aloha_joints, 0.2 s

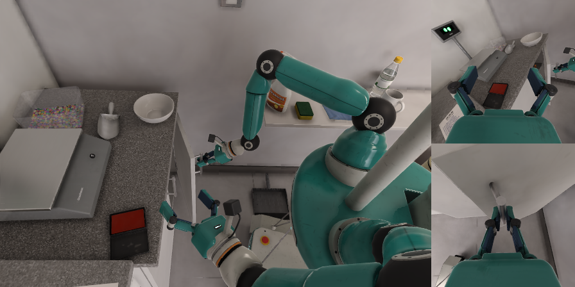R joints 15 71 114 -11 -55 153, 566 -168 194, 77 17 -62, 21 -98 -1, 11. L joints 26 24 138 114 66 -26, 509 186 536, 80 -60 -7, -57 -70 -44, 96. Torso joints 488. Camera 396 442 1048, 12 -64 -76, -97 -24 5
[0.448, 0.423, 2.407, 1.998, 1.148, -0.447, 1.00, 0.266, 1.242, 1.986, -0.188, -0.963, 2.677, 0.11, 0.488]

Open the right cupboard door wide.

[0.448, 0.423, 2.408, 1.998, 1.149, -0.448, 1.00, 0.325, 1.230, 2.078, -0.172, -1.071, 2.656, 0.02, 0.488]
